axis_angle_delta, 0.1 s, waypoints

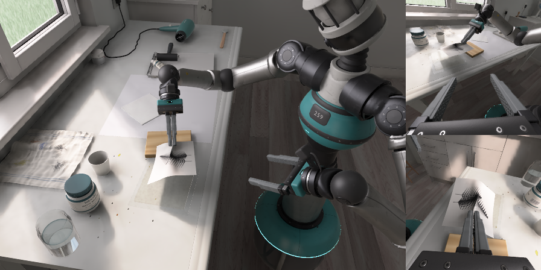R 458 -230 92, 37 73 -58, 89 -46 0, 2. L 332 47 151, 18 -86 -48, -93 -30 20, 77. Camera 753 413 756, -40 -63 -67, -84 54 0

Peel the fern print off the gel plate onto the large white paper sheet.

right position: -3.0 -2.5 0.4; rotation: 0.00 0.01 -1.00 5.4; gripper: 0.4
left position: 0.7 -1.4 -0.3; rotation: -0.86 0.29 -0.43 2.1; gripper: 7.3
